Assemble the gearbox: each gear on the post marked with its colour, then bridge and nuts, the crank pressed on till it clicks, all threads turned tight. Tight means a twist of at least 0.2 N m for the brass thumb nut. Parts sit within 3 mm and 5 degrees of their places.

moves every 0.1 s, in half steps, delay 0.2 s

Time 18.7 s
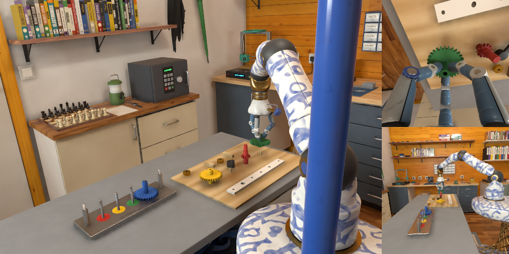C519 R560612552501600500400501497013t500485646i512507645m488507646e554530479

R418472453498504501500t500512494i486493492m515491491
R413484446498504501500m516490491
R410494443498504501500m516490490
R406500442497504499500
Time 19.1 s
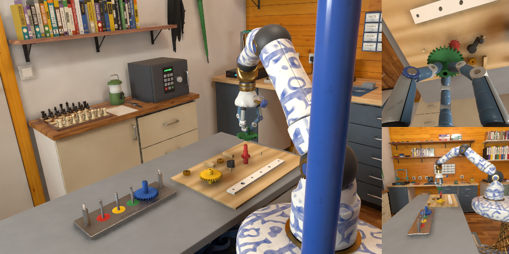C519 R545603542500600500400500500012t500486646i512507645m488508646e548520469

R404502442497504499500
R406502442500504500500
R408500443500504500500
R408500441498506501500t500508496i490495495m511493494
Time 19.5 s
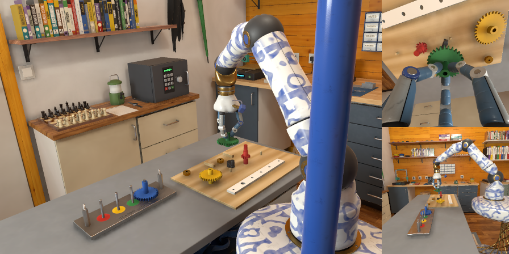C519 R525602529501600500400501503012t500486646i512507645m488507646e540513460

R406502442
R406502442498504501500t500509496m512493493e478476444
R406502442498504501500t500508496m511493494
R405502440498504501500t500509496m512493493
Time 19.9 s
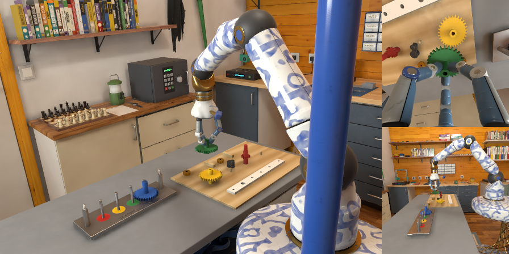C519 R505602515500600501400500506013t500486646i512507646m488508646e534510452

R406502442498504501500t500508496i490495495m511493494
R406502442498504501500
R406502442500504500500t500510496i489494494m513492493
R406502442500504500500t500508496i490495495m511493493
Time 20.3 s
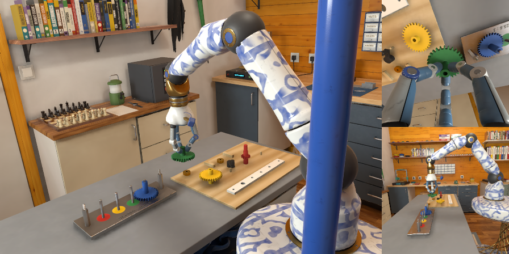C519 R484602502501600500400501510013t500486646i512507646m488508646e526510445

R406504442498504501500t501509496m512492493
R406504442498504501500t501508496m511493493
R405504440500504500500
R408506443501504502500t501508496
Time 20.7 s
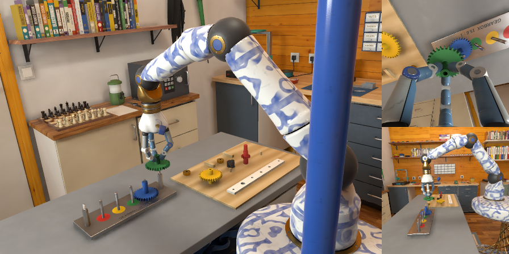C519 R464602489501600500401501513013t500486646i512507646m488508646e518513440

R430516457499504503500t501509495i489495494m512492493
R454528473
R475522489t501510495i488494493m514492492
Rt501508497i490495495m511493494
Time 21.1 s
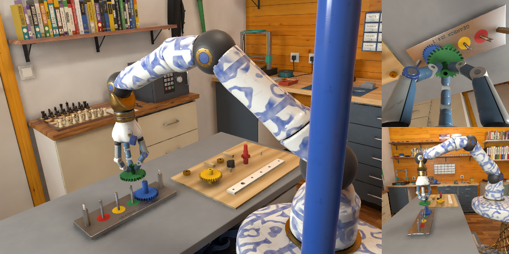C519 R447604477501600500401501516013t500486646i512507646m488508646e509519437

Rt501508497
Rt501508496
Rt501509496
R497502505504500499500
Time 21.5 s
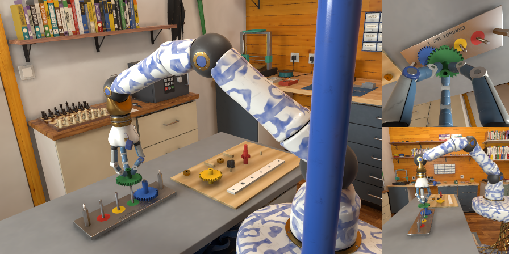C519 R446606476500600499401500516013t500486646i512507646m488508646e507521437

R500502506506500498500
R499506504
R497510503
R497512503
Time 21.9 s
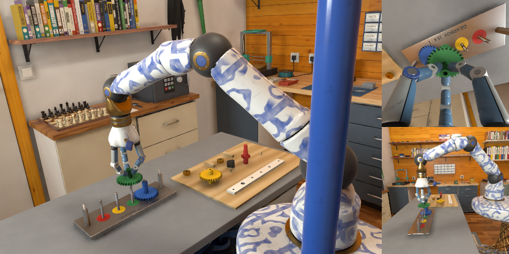C519 R446606477501600502401501516013t500486646i512507646m488508646e507520436

R497512503
R497512503
R497512503e507482475
Re509480474
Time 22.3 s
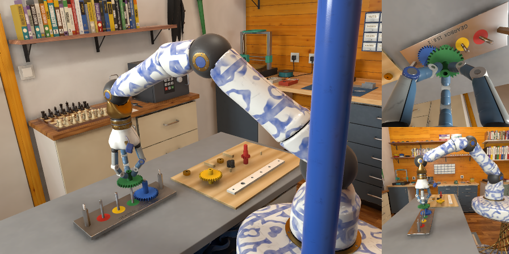C519 R446608477501600502401501516013t500486646i512507646m488508646e507521436

hold
hold
R499526503
R499548503
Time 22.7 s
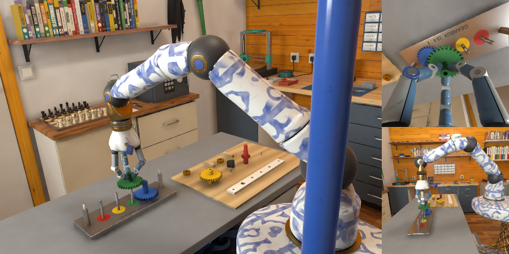C519 R446609477501600502401501516013t500486646i512507646m488508646e506521435

R497554503
R497550503502498499500t501510495i488495494m513492493
R497532503502484499500t501511494i487494493m515491491
R497514503500470500500t501510495i488495494m513492493
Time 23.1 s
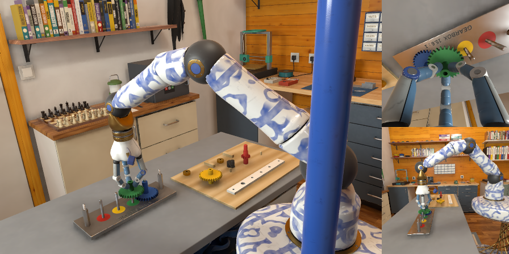C519 R446618477501600502401501515013t500486646i512507646m488508646e504524436

R499506504500464500500t501508496i490495495m511493494
R499508503500462500500t501508496i489494494m512492493
R497508503500466500500t501510495i488493493m514491492
R497508503500472500500t501508497i490495495m511493494
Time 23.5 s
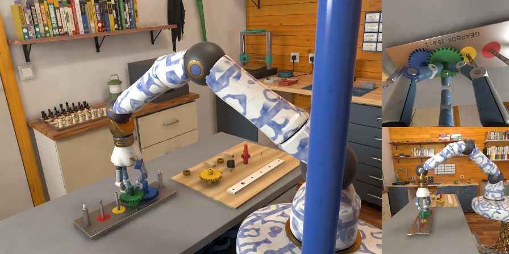C519 R446621477501600503400501493013t500486646i512508646m488508646e504525438

R497508503500482500500t500503499i496498498m504498498
Rt500499500i500501500m499500500
Ri501501500m499501500
Rt500498500i502501500m498501500
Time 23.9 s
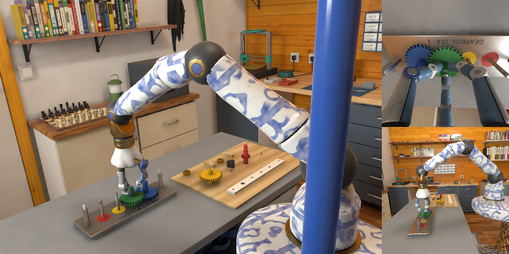C519 R446622477500600503403501476014t500486646i513508646m488508647e504525439

Rt500498500i502501500
Rt500494500i505503500m495503500
Ri505503500m495502500
Rt500495500
hold
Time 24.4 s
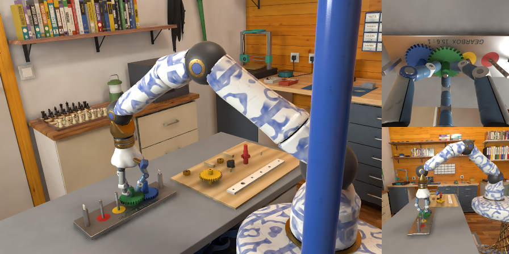C519 R446622477500600503403501476023t500481646i517510646m484511647e504525439

R496504501
Rm499500500
hold
hold
R501480504500502500500
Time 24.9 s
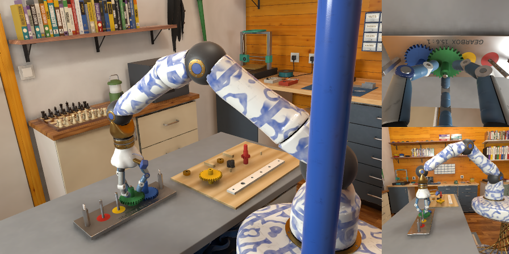C519 R445622477500600503403501476030t500477646i519512646m481511647e504525439

R509460508
R535454518498504501500
R560460529498506501500
R577476536498508501500
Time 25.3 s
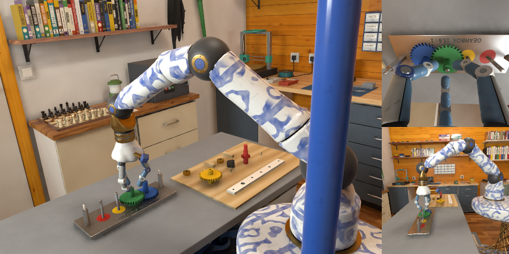C519 R448616477500600503403501477030t500477646i520512646m480512647e506523439

R587490542499508498500
R592498544499508498500
R594502544497508499500
R591502542497508499500
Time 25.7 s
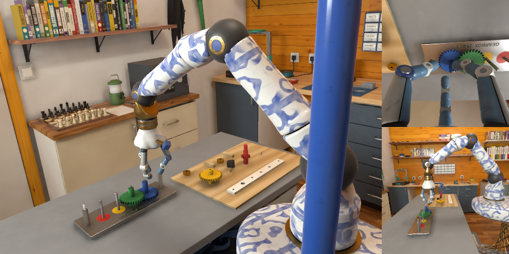C519 R466611485499600502401500483030t500477646i520512646m480512647e517514440

R592502544499508498500
R594502544499508498500e550466484
R594504544499508498500
R589508543499508498500
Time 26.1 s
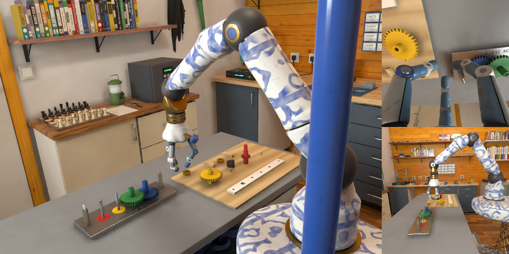C519 R486611494499600501401500489030t500477646i520512646m480512647e527509442

R584512540499508498500
R562524531499506498500
R535534518499504498500
R515526508
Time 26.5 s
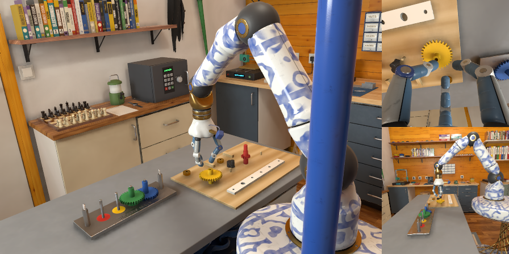C519 R506613502500600501400500495030t500477646i520512646m480511647e534506445

R504510505
hold
hold
R497516503
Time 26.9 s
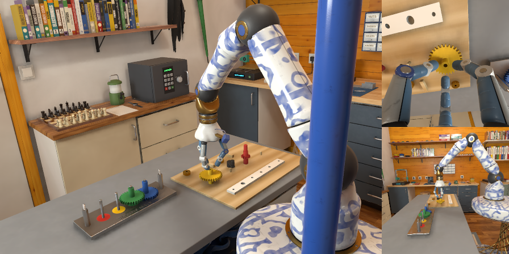C519 R509617503500600501400500496030t500477646i520512646m480511647e534508447

R497528503t500502500i499499500m503498500
R497532503t500504500i497498500m505497500
R499528503t500504500
R499516503t500504500i497498500m505497499
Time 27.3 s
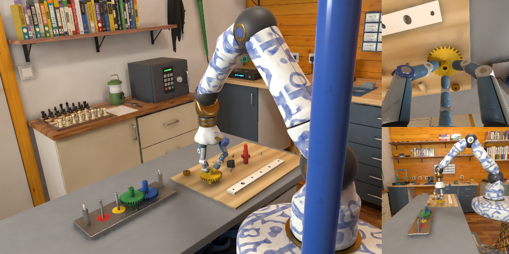C519 R508621503500600500400500496028t500478646i519511646m481511647e533509449

Rt500504500i497498500m505497499
Rt500504500i497498500m504497500
Rt500504500i497498500m504498500
Rt500499500i496498500m499500500
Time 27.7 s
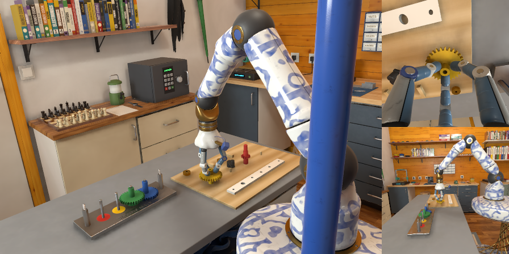C519 R508623503500600501400500496017t500483646i516509646m487508646e532510450

Ri499499501
R499498503t500506497i495497497m507495496
R499478503t500511495i490494493m514492493
R496454501500502500500i489494493
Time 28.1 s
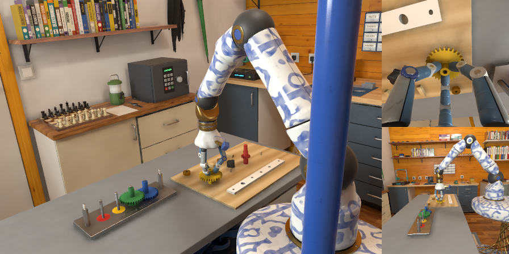C519 R508623503500600501400500496016t500483647i513508647m486507647e532510450

R479436494498504501500t500509496
R460430486498506501500t500510496
R440444475499506498500t500511495i488493493m514492492
R422460466499506498500t500512494i486492492m516491490
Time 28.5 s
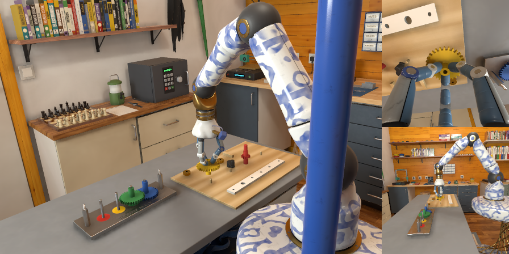C519 R506612501500600500400500498013t500485646i513507646m489506646e534507446

R409476460500506500500t500513494m516490490
R404488457498506501500t500509496i490495495m511493494
R401496454498506501500
R399500454500508500500e471500463
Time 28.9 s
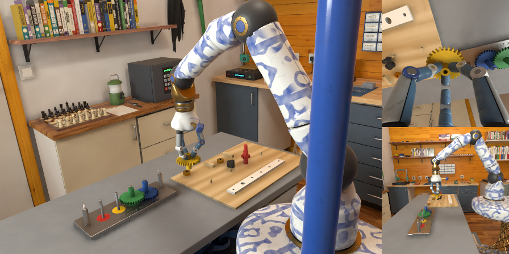C519 R489603493501600501400501503012t500486646i513507646m489507646e531505440

R399502452500508500500e468504464
R399504452499506503500m512493493e469508468
R397504455499506503500m513492493
R399502454500506500500t500511495i488493493m514491491
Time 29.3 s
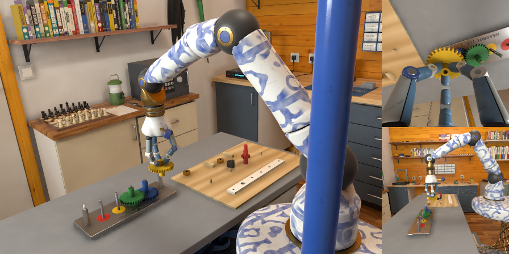C519 R467603483501600501400501508013t500485646i513508646m489507646e521509437

R399502454500506500500t500509496i490494495m513492493
R403504458501508502500t500511495i488493493m514491491
R423512468t500512494i486493492m516490490
R447520477501504502500t500513494i485492492
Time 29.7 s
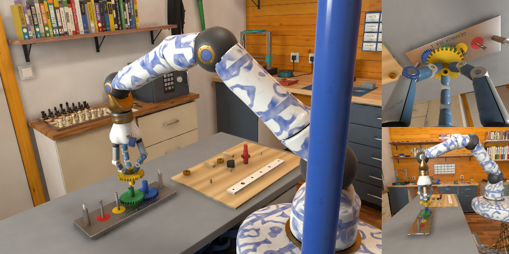C519 R446603472502600500401501513012t500485646i513507646m489507646e510517434

R471516488
Rt500509496i491495495m512493493
hold
hold
